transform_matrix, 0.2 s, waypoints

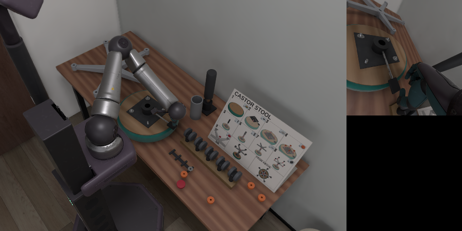R 442 13 130, 0 -1 -100, 69 72 -1, 16, tips 17 25 107, 17 69 108, 6 44 74, -10 40 66, -21 39 60. Base. Camera -192 -673 1307, 43 47 -77, 74 -67 1
matrix: -0.721 0.693 -0.001 0.442 0.693 0.721 -0.007 0.013 -0.004 -0.005 -1.000 0.130; gripper: 0.016; thumb: 0.017 0.025 0.107; index: 0.017 0.069 0.108; middle: 0.006 0.044 0.074; ring: -0.010 0.040 0.066; little: -0.021 0.039 0.060
base: 0.000 0.000 0.000

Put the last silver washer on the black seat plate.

matrix: -0.878 0.478 -0.003 0.413 0.478 0.878 -0.005 -0.061 0.001 -0.006 -1.000 0.130
